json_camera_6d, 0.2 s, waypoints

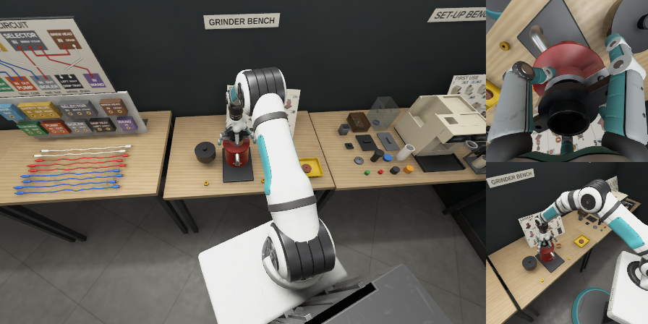R -32 -122 1088, 0 58 82, -6 -81 58, 68, tips 0 -41 146, 90 -29 145, 26 36 146, -24 34 146, -89 -29 145. Base. Camera 1007, 0 -58 -82
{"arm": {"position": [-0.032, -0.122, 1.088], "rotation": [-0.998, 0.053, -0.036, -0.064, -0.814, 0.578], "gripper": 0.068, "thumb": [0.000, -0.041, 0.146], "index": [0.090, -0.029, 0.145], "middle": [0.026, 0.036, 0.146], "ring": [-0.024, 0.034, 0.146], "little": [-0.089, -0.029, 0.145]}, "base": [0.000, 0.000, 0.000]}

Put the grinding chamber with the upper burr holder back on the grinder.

{"arm": {"position": [-0.032, -0.123, 1.087], "rotation": [-0.998, 0.048, -0.033, -0.058, -0.814, 0.578], "gripper": 0.053, "thumb": [0.001, -0.011, 0.133], "index": [0.090, -0.030, 0.145], "middle": [0.005, 0.005, 0.130], "ring": [-0.010, 0.016, 0.138], "little": [-0.089, -0.029, 0.145]}, "base": [0.000, 0.000, 0.000]}
